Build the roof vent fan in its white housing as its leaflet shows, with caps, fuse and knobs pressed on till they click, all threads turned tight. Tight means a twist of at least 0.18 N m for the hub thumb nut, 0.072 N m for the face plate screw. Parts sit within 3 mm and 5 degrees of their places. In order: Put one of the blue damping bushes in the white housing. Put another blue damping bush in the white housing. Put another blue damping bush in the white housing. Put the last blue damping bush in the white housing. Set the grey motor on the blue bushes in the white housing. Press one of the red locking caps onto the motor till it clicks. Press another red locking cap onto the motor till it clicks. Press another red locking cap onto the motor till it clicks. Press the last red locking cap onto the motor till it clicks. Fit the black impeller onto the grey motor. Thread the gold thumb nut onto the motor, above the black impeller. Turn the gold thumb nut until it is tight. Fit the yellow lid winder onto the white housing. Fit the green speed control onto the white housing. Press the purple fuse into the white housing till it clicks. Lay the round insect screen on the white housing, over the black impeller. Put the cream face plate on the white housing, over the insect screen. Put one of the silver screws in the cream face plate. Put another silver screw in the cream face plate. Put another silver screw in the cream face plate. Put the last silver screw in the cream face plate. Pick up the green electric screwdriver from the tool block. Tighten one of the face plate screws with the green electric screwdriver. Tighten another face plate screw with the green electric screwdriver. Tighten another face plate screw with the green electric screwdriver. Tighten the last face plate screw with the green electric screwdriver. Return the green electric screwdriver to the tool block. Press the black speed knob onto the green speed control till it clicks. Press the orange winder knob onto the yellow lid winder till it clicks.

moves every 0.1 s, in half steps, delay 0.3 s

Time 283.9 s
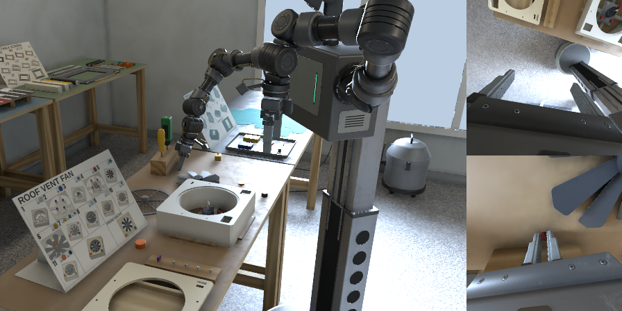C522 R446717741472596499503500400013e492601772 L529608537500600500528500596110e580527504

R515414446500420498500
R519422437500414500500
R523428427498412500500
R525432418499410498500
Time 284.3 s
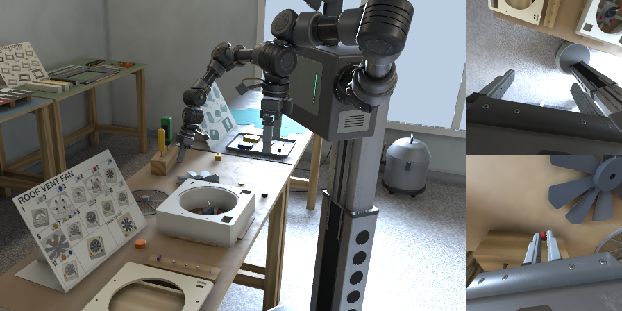C522 R447702735474596490537501407013e497593778 L529608537500600500528500596110e580527504

R530438406500412498500e468486478
R537446394500412498500e449488461
R540458382500412498500
R542470374500412500500
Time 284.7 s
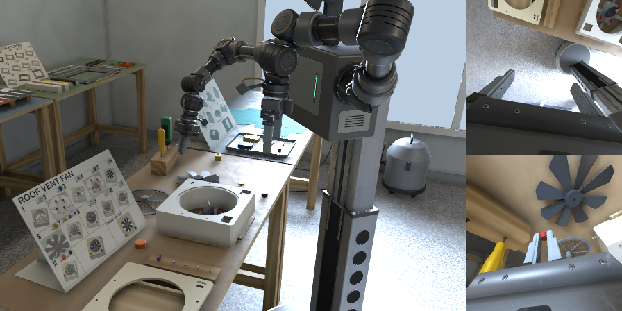C522 R452687720485596477584500446013e495589777 L529608537500600500528500596110e580527504

R541486370500412500500
R539498369500412498500
R534512372500412498500e411508372
R531522376500412500500
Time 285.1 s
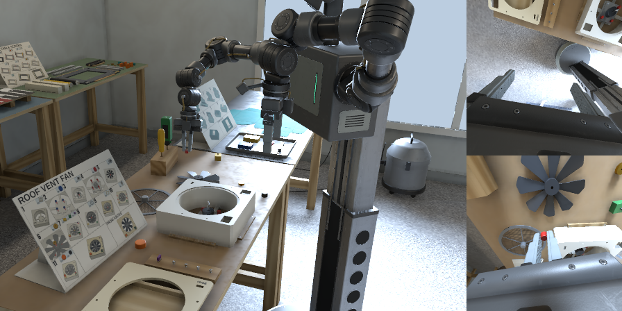C522 R461679696501596472600500505013e481589763 L529608537500600500528500596110e580527504

R526530381500412500500
R525534385500414500500
R522540388500412500500
R520546390500412502500
